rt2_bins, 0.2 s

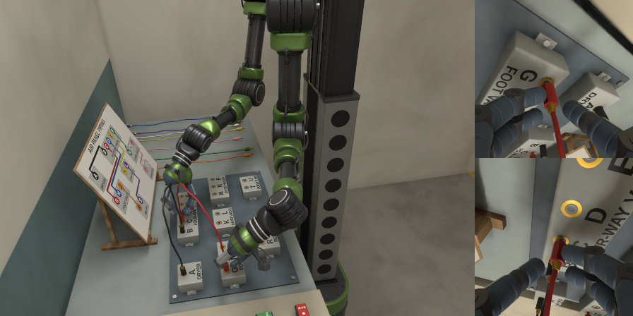R 435 271 81, 6 50 -86, -94 -27 -23, 17, tips 0 -17 145, 12 16 146, -12 17 147. L 309 501 82, 43 -27 -86, 80 55 23, 16, tips 0 17 145, 12 -15 146, -12 -17 147. Base. Camera 321 1155 822, -7 -84 -54, -99 12 -6

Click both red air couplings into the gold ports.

0 129 128 128 128 128 128 238 128 132 128 128 125 129 128 124 128 128 129 128 128 128 128 237 128 125 129 128 131 129 128 132 128 128 128 128
